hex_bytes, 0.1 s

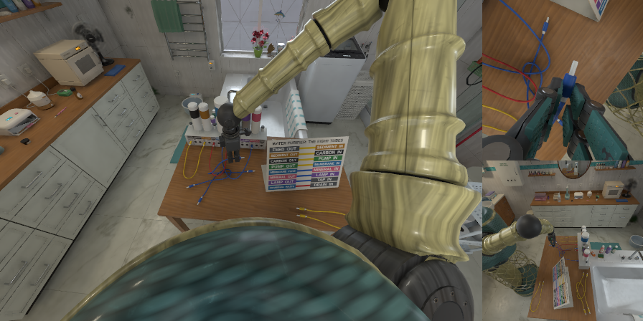R -35 589 478, 2 100 2, 16 1 -99, 12. Base. Head -18 52. Camera 1662, 0 79 62, 100 0 0

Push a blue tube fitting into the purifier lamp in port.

7A782A6D87F780B7EBFFF800800800800800
